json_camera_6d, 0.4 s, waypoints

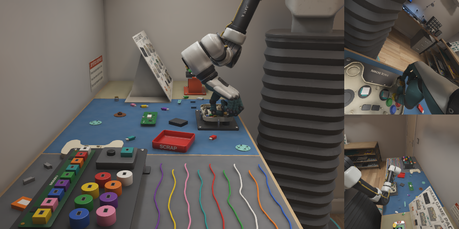R 175 10 1061, 0 95 31, 96 9 -28, 10, tips 18 28 107, 19 63 107, 6 44 68, -10 41 61, -22 40 55. Base. Camera 372, 0 -95 -31
{"arm": {"position": [0.175, 0.010, 1.061], "rotation": [0.292, -0.300, 0.908, 0.956, 0.094, -0.277], "gripper": 0.010, "thumb": [0.018, 0.028, 0.107], "index": [0.019, 0.063, 0.107], "middle": [0.006, 0.044, 0.068], "ring": [-0.010, 0.041, 0.061], "little": [-0.022, 0.040, 0.055]}, "base": [0.000, 0.000, 0.000]}

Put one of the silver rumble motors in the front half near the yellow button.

{"arm": {"position": [0.175, 0.006, 1.059], "rotation": [0.294, -0.299, 0.908, 0.956, 0.095, -0.278], "gripper": 0.011, "thumb": [0.018, 0.029, 0.107], "index": [0.017, 0.068, 0.109], "middle": [0.006, 0.044, 0.069], "ring": [-0.010, 0.041, 0.061], "little": [-0.021, 0.040, 0.055]}, "base": [0.000, 0.000, 0.000]}
